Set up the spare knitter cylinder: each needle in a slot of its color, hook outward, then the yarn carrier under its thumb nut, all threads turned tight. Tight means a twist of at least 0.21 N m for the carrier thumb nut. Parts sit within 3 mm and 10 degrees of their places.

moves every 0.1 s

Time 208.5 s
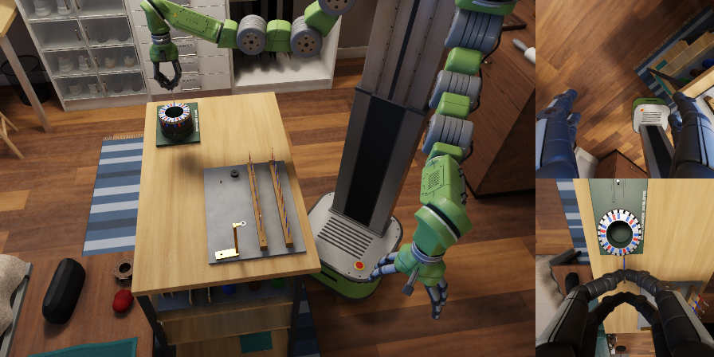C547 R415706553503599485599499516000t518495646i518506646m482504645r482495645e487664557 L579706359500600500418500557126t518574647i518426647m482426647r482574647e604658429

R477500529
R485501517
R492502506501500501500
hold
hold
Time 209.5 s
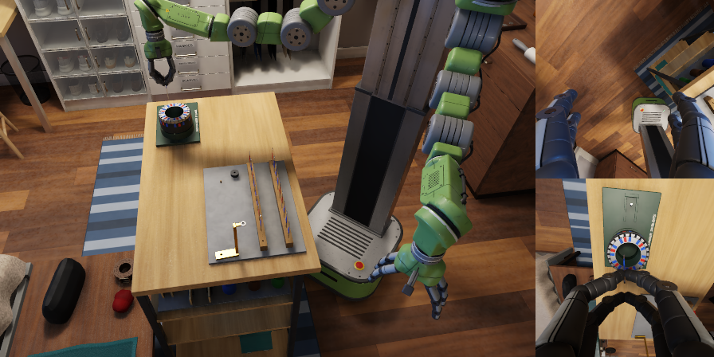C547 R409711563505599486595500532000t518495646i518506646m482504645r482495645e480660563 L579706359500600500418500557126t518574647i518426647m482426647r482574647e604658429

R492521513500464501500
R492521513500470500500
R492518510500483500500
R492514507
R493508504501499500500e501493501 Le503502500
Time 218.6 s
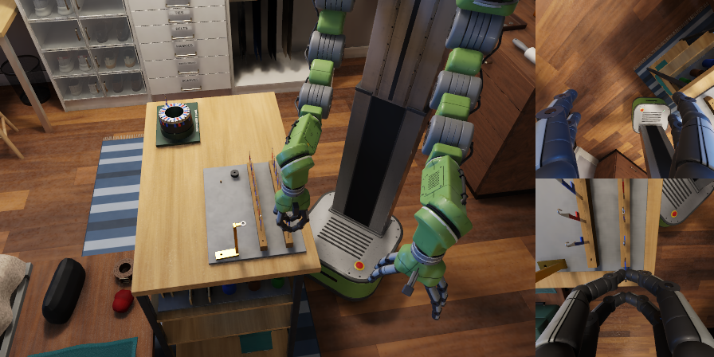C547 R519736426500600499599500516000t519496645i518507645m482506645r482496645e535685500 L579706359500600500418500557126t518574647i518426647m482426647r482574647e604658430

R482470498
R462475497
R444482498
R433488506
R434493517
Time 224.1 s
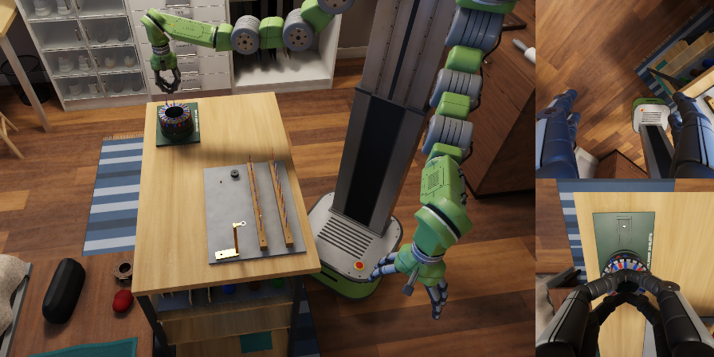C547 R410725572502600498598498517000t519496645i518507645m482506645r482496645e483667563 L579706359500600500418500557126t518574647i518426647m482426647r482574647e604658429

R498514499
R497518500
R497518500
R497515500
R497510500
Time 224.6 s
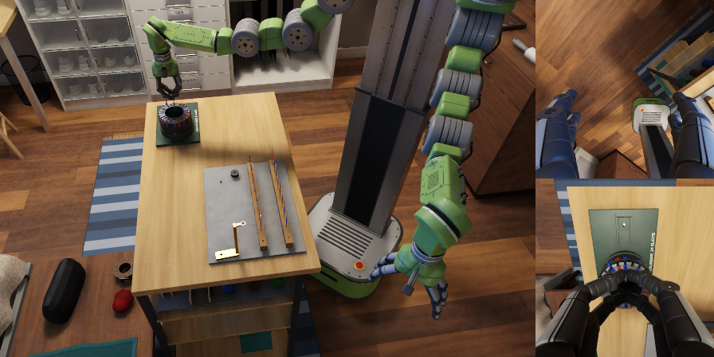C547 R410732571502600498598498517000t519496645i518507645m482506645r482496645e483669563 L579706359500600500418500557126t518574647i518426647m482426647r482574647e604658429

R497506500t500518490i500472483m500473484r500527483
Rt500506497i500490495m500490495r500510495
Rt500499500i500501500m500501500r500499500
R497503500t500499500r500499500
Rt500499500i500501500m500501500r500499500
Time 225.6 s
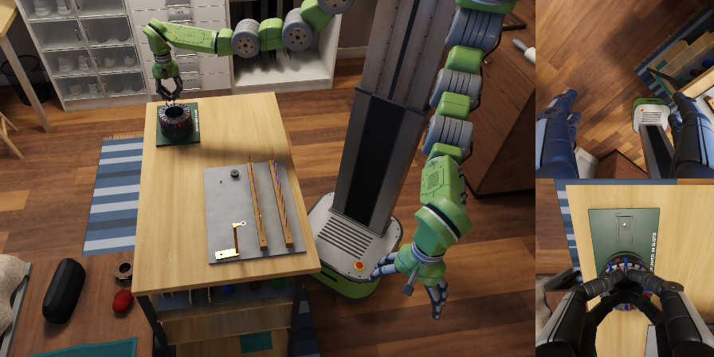C547 R410732571502600499598498517004t518491645i518511646m482509645r482492646e483670563 L579706359500600500418500557126t518574647i518426647m482426647r482574647e604658429

R499487497t500494501r500493501
R507487486i500503501m500505501
R517491471
R527495457t500499500r500498500
R533498447499500499500
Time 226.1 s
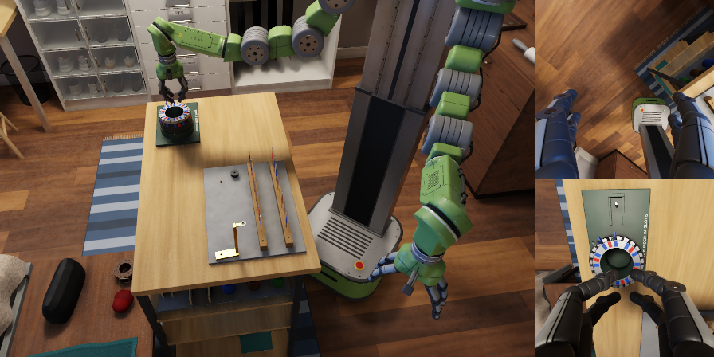C547 R418726558501600499599499517013t518486646i518515647m482514646r482486646e490674557 L579706359500600500418500557126t518574647i518426647m482426647r482574647e604658429

R536502443
R536504443498500499500
R536506443
R536507443498500498500
R537507443498501498500
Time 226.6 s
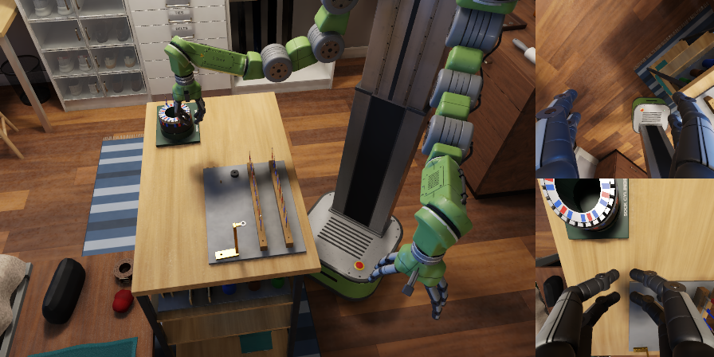C547 R437727527501600496599499517014t518486646i518515647m482514646r482485646e506682546 L579706359500600500418500557126t518574647i518426647m482426647r482574647e604658429

R537507443498501499500
R537508443498500499500
R537508443498500499500
R537508443497500499500
R536507443
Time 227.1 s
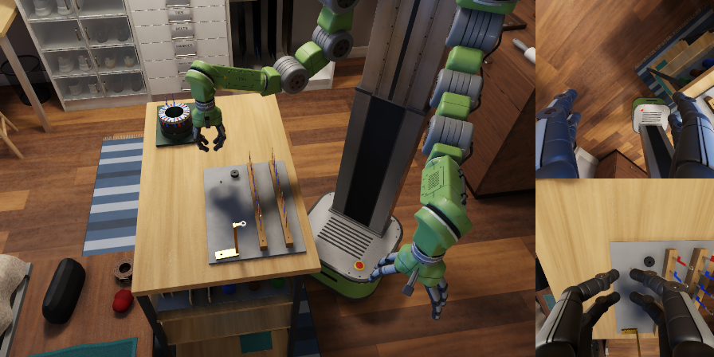C547 R457730497501600493599500516014t518486646i518515647m482514646r482485646e518688538 L579706359500600500418500557126t518574647i518426647m482426647r482574647e604658429

R536507443498500499500
R536507443498500499500
R537507443497500499500
R537507443
R536507443498500500500
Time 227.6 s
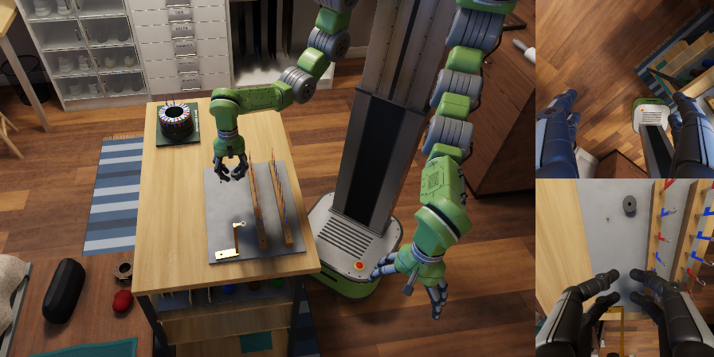C547 R476733467502600491599500516014t518486646i518515647m482514646r482485646e523691528 L579706359500600500418500557126t518574647i518426647m482426647r482574647e604658429

R536507444498500500500
R536507444
R535506445498500499500
R531505450
R526505459
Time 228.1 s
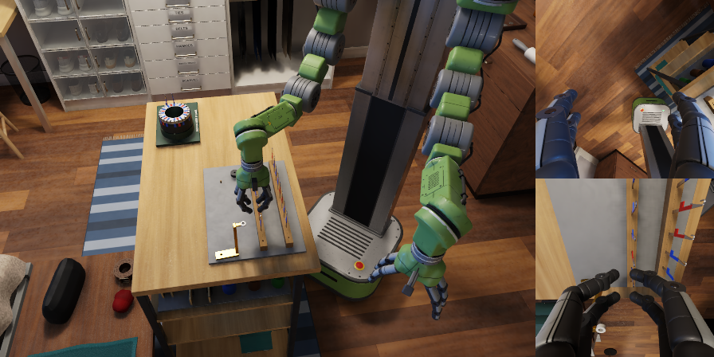C547 R494735439502599489599500516014t518486646i518515647m482514646r482485646e526689514 L579706358500600500418500557126t518574647i518426647m482426647r482574647e604658429

R517504472
R509503483
R503502492
R500501497499500500500
hold
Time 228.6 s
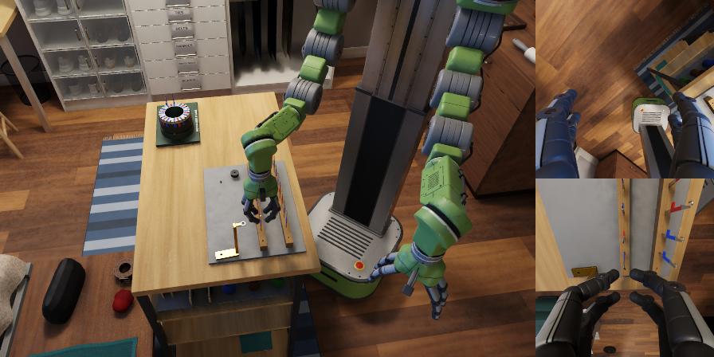C547 R498736432502599488599500516014t518486646i518515647m482514646r482485646e527687508 L579706359500600500418500557126t518574647i518426647m482426647r482574647e604658429

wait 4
R499501499
hold
hold
hold
R498513500
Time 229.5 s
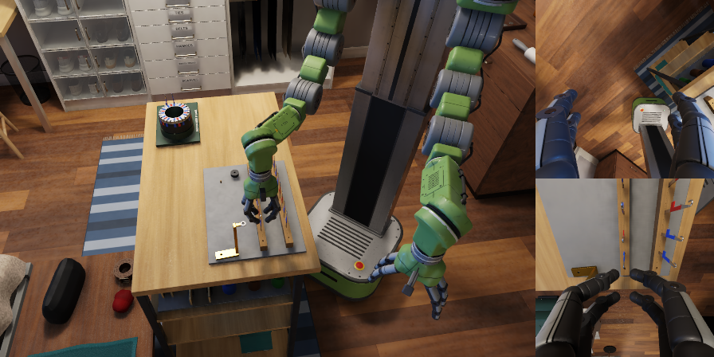C547 R498736432502599488599500516014t518486646i518515647m482514646r482485646e527687508 L579706359500600500418500557126t518574647i518426647m482426647r482574647e604658429

R498523501
R499524501
R499517500499501500500t500502500i500497500m500498500r500502500
R499509500t500504500i500495500m500496500r500504500
Ri500495500r500504500
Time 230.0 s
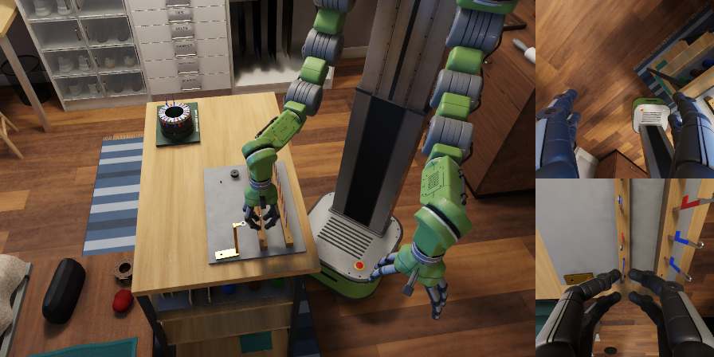C547 R498744433502599488599500515008t518488646i518512647m482512646r482487646e528690510 L579706359500600500418500557126t518574647i518426647m482426647r482574647e604658429

Rt500504500i500495500m500496500r500505500
Rt500504500i500494500m500496500r500505500
Rt500504500i500494500m500496500r500505500
Rt500504500m500496500r500505500
Rt500501500i500498499m500498500r500502500
Rt500510495i500483491m500487493r500514493
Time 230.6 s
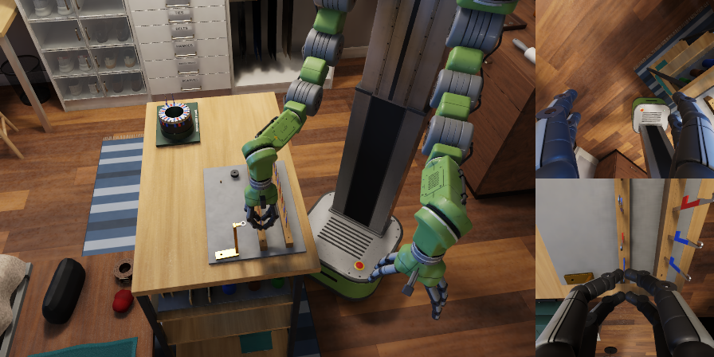C547 R498744433502599488599500515000t519492647i518507648m482508647r482493647e528690510 L579706359500600500418500557126t518574647i518426647m482426647r482574647e604658429

Rt500520489i500470481m500473484r500527483
Rt500526483i500462472m500465475r500535474
R498501499i500463473
R498499499t500526484m500466476
R498494500i500463473
R499488500
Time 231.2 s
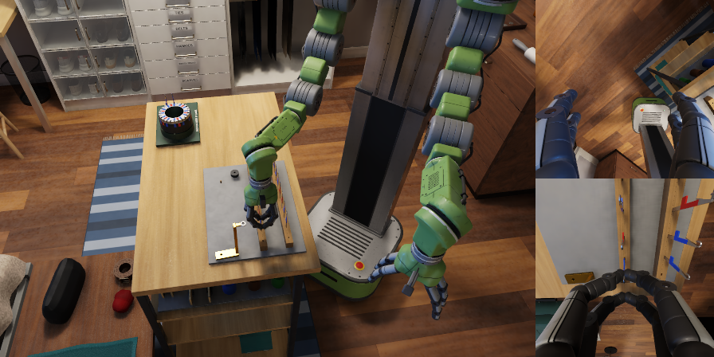C547 R498743432502599488599500515000t519494646i518505646m482505645r482496645e528689510 L579706359500600500418500557126t518574647i518426647m482426647r482574647e604658429

R499482500
R498477501
R494474505
R487473513501499500500
R475478529501497500500
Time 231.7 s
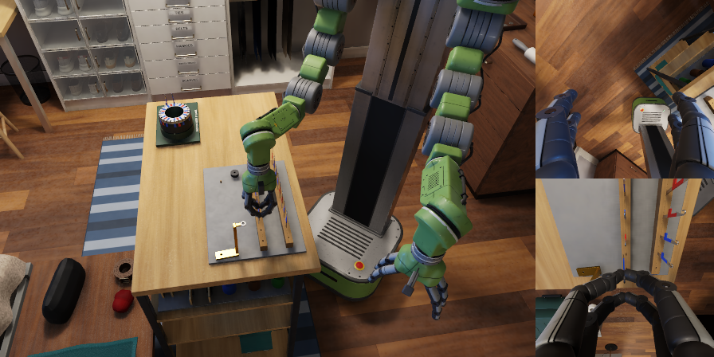C547 R496730435501599488599501516000t519494646i518505646m482505645r482496645e527687510 L579706358500600500418500557126t518574647i518426647m482426647r482574647e604658429

R464485543500494499500
R459491552500491499500
R456494555501488500500
R456496556501485500500
R456498555501484500500
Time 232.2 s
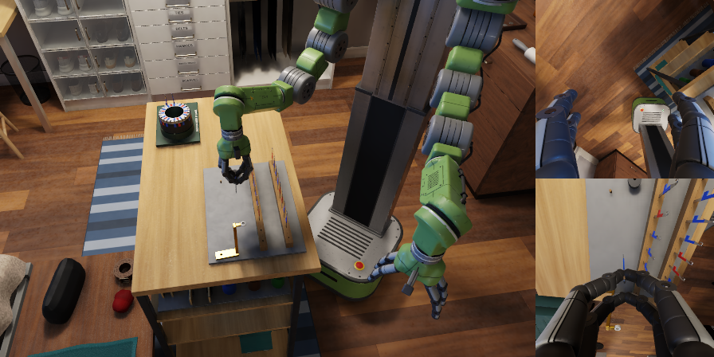C547 R477724462504599487594500533000t519494646i518505646m482505645r482496645e522687524 L579706359500600500418500557126t518574647i518426647m482426647r482574647e604658429

R457498555501483500500
R456498556501483500500
R456497556501483500500
R456498556500484500500
R456497556500484500500
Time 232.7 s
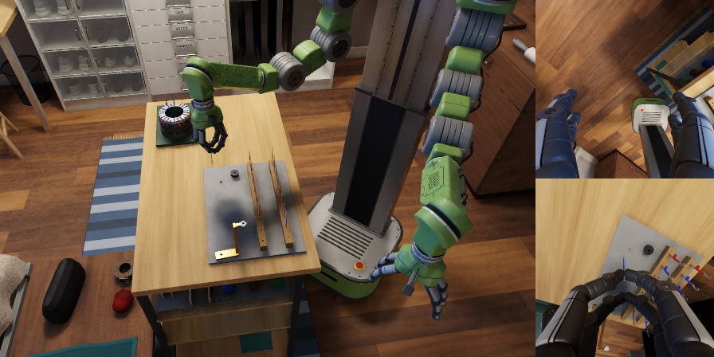C547 R456722492508599489581501559000t519494646i518505646m482505645r482496645e514681535 L579706359500600500418500557126t518574647i518426647m482426647r482574647e604658429

R456497556501483500500
R456497556501483500500
R456497556501484500500
R456497556500484500500
R455498556500483500500
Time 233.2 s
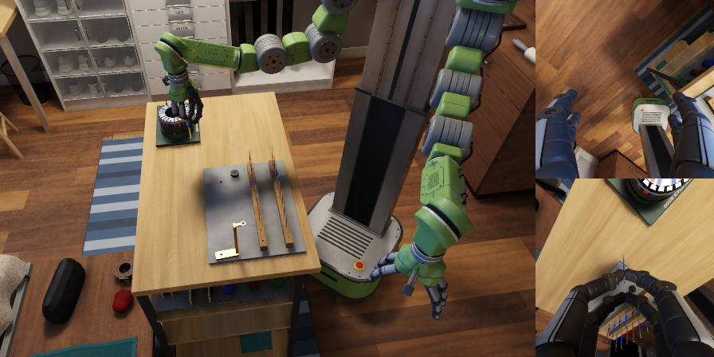C547 R435719523512599491560500580000t519494646i518505646m482505645r482496645e500671544 L579706359500600500418500557126t518574647i518426647m482426647r482574647e604658429

R455498556500484501500
R455498556501485501500
R455499555501487501500
R455499554501489501500
R459501547500493501500
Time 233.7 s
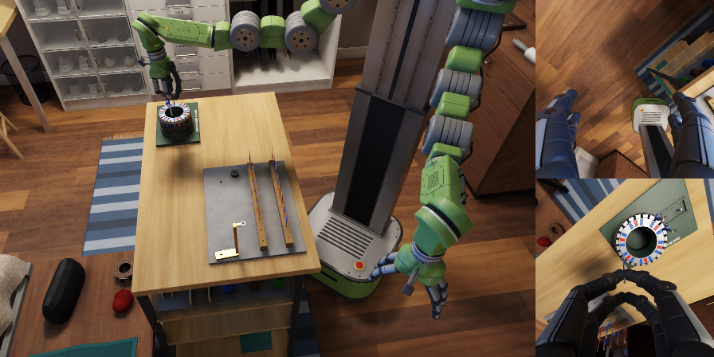C547 R414717553514599494537500593000t519494646i518505646m482505645r482496645e480657555 L579706359500600500418500557126t518574647i518426647m482426647r482574647e604658429

R464502539e473481518 Le503500500
R475506525
R484508513501500501500
R491507503
hold
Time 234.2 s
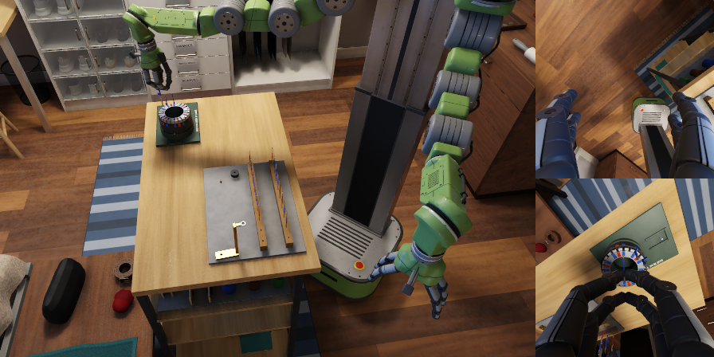C547 R405718566514599494535500594000t519494646i518505646m482505645r482496645e470650562 L579706359500600500418500557126t518574647i518426647m482426647r482574647e604658429

hold
hold
R495503500
R493504501501500500500
R491504501502500500500
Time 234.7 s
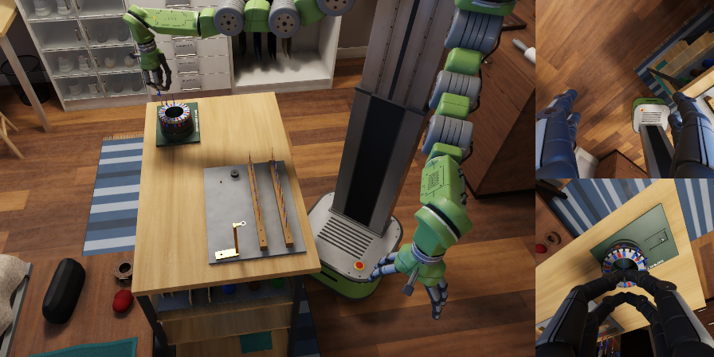C547 R404719566513599495535500594000t519494646i518505646m482505645r482496645e470650562 L579706359500600500418500557126t518574647i518426647m482426647r482574647e604658429

R490504500502500499500
R490505500502500499500
R492506500
R493508500
R494509500
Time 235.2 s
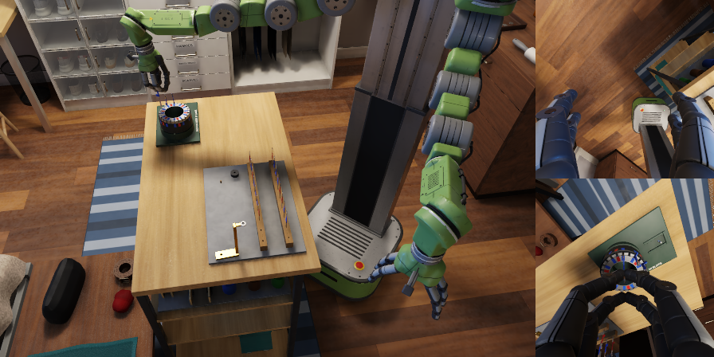C547 R403721566514599498535497594000t519494646i518505646m482505645r482496645e468647561 L579706359500600500418500557126t518574647i518426647m482426647r482574647e604658429

R494509500
R494508499
R494507499
hold
hold
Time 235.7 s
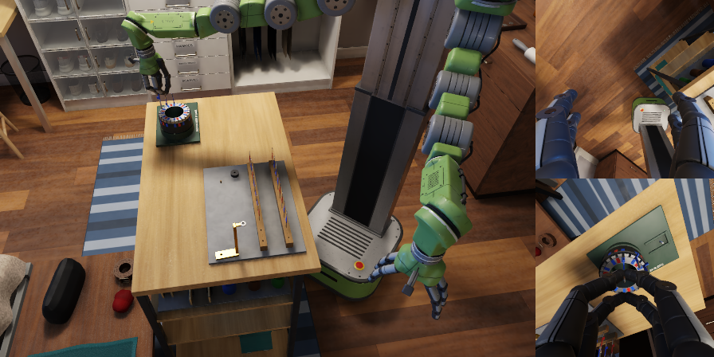C547 R403723566514599498535497594000t519494646i518505646m482505645r482496645e468648561 L579706359500600500418500557126t518574647i518426647m482426647r482574647e604658429

hold
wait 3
R494503500
R494504500
L498502499
R494504500 L498503499
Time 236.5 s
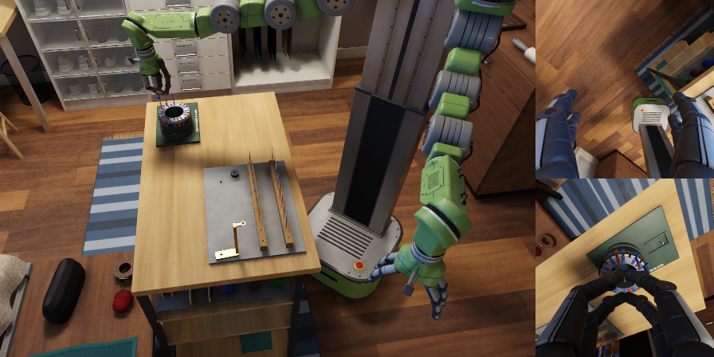C547 R403724566514599498535497594000t519494646i518505646m482505645r482496645e468648561 L579706359500600500418500557126t518574647i518426647m482426647r482574647e604658429

R494505500 L498504500
R494506500e501505500 L498504500e503504500
R494506500e500507500 L499504500
R494507500e500506500 L499505499
R493507500e501505500 L498505499
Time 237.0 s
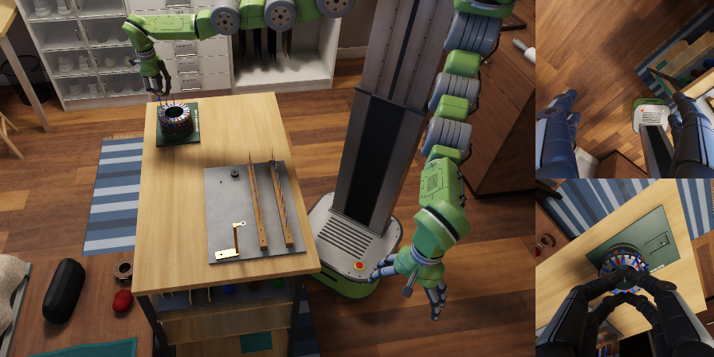C547 R403725566514599498535497594000t519494646i518505646m482505645r482496645e468650561 L579708359500600500418500557126t518574647i518426647m482426647r482574647e604660429

R494507500e500507500 L498505499
R494507500e501506500 L498506499
R494507500e501506499 L499506499
R494508500e501506499 L499506500e503506500
R494509500e501507499 L498506500e503506500
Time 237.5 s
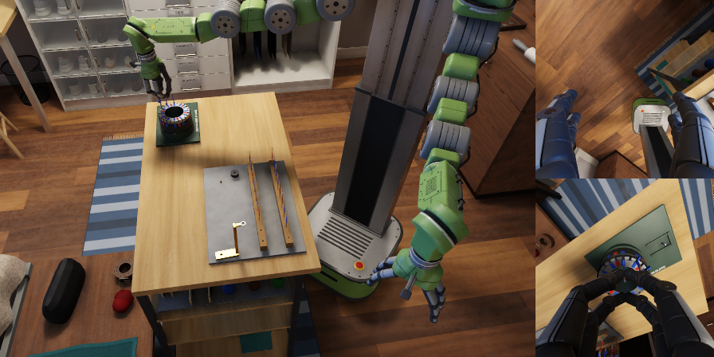C547 R403728566514599498535497594000t519494646i518505646m482505645r482496645e468652561 L579711359500600500418500557126t518574647i518426647m482426647r482574647e604662429

R494508500e501507500 L498506499e503507500
R494508500e501507499 L498506499e503506500
R494508500e501507499 L499506499e503506500
R494507499e500507499 L499506500
R494507500e500507499 L498506500
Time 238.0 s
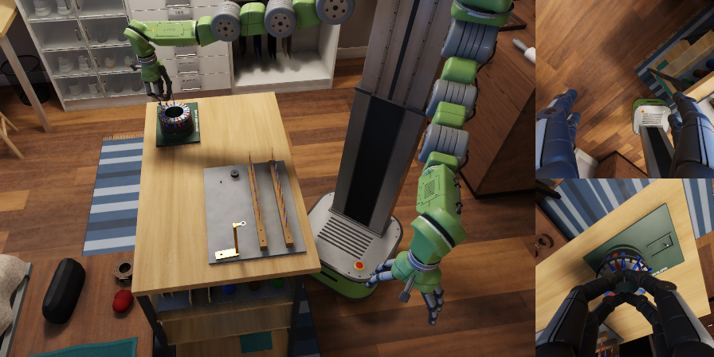C547 R403731566514599498535497594000t519494646i518505646m482505645r482496645e468655561 L579713359500600500418500557126t518574647i518426647m482426647r482574647e604665429

R494507500e500506500 L498506499
R494507500e500506500 L498505499
R494506500 L499504499
R494506500 L499504500
R494506500e501503500 L498504500e503503500
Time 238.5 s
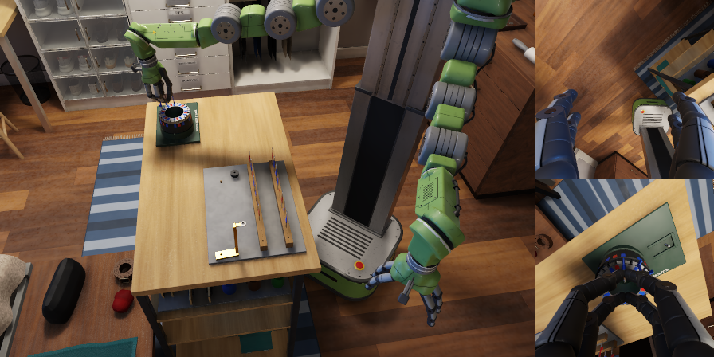C547 R403733566514599498535497594000t519494646i518505646m482505645r482496645e468657561 L579715359500600500418500557126t518574647i518426647m482426647r482574647e604667429

Re500505500 L498504499
R494505500
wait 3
Rt500517490i500474485m500476486r500524486
Rt500504498i500493497m500494497r500506497
Rt500499500i500501500m500501500r500499500
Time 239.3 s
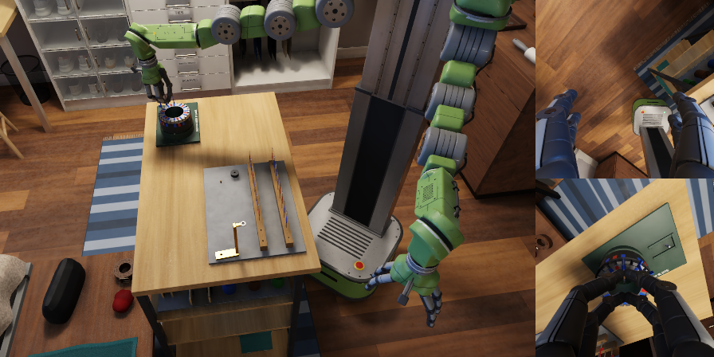C547 R403733566514599498535497594000t519493646i518506647m482506645r482494646e468657561 L579716359500600500418500557126t518574647i518426647m482426647r482574647e604667429

Rt500499500i500501500m500501500r500499500
Rt500499500i500501500m500501500r500499500
Rt500498499i500501499m500501499r500499499
Ri500501499
hold
R494500500t500496500i500506500m500504500r500495500
R495491499t500496501i500506500m500506501r500494501
